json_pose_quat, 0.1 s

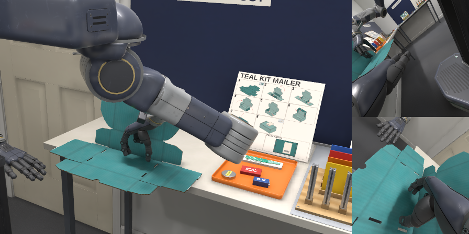R 436 -45 836, 3 -2 -100, 9 100 -2, 66, tips 15 5 125, 23 87 125, 6 86 125, -10 40 66, -22 39 60. L 236 274 728, -1 -30 -95, -1 95 -30, 29, tips 55 -104 74, 27 -144 97, 4 -151 105, -17 -145 97, -40 -123 85. Base. Camera -469 -616 1344, 85 41 -33, 45 -89 5
{"right": {"position": [0.436, -0.045, 0.836], "rotation": [0.013, 0.043, 0.999, -0.008], "gripper": 0.066, "thumb": [0.015, 0.005, 0.125], "index": [0.023, 0.087, 0.125], "middle": [0.006, 0.086, 0.125], "ring": [-0.010, 0.040, 0.066], "little": [-0.022, 0.039, 0.060]}, "left": {"position": [0.236, 0.274, 0.728], "rotation": [0.003, 0.002, -0.988, 0.153], "gripper": 0.029, "thumb": [0.055, -0.104, 0.074], "index": [0.027, -0.144, 0.097], "middle": [0.004, -0.151, 0.105], "ring": [-0.017, -0.145, 0.097], "little": [-0.040, -0.123, 0.085]}, "base": [0.000, 0.000, 0.000]}

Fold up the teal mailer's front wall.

{"right": {"position": [0.437, -0.045, 0.821], "rotation": [0.014, 0.042, 0.999, -0.011], "gripper": 0.060, "thumb": [0.015, 0.010, 0.125], "index": [0.023, 0.085, 0.125], "middle": [0.006, 0.084, 0.125], "little": [-0.021, 0.039, 0.060]}, "left": {"position": [0.236, 0.270, 0.722], "thumb": [0.056, -0.104, 0.075], "index": [0.027, -0.144, 0.096], "middle": [0.004, -0.154, 0.101], "little": [-0.040, -0.122, 0.086]}}
